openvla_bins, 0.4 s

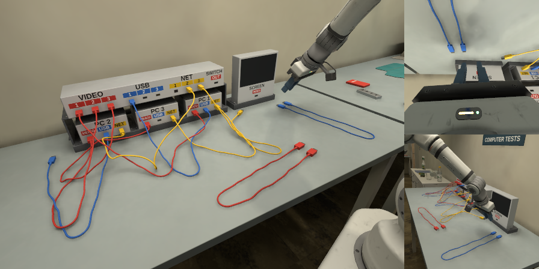R 329 -180 847, -28 51 81, -79 35 -49, 24. Camera 412, -5 -85 -53

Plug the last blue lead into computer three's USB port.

142 143 146 128 125 128 55
